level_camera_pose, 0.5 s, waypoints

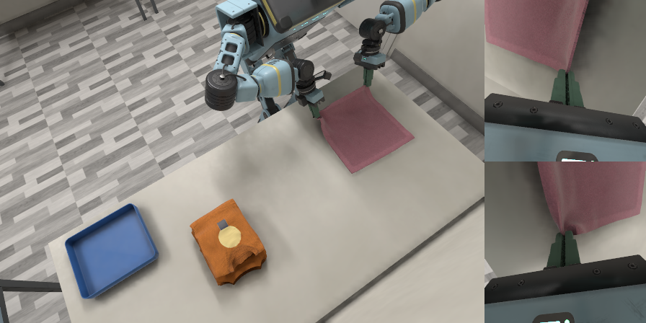R 227 946 646, 37 88 -30, 47 -45 -76, 3. L 453 947 789, 12 88 -46, -46 46 76, 2. Base. Camera 999, -6 90 43, 100 7 0
R557736411537588470547455424003 L613737447512588454454546576002 B500500500

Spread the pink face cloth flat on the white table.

R551743419533591475549461422002 L608743456508591459452540578000
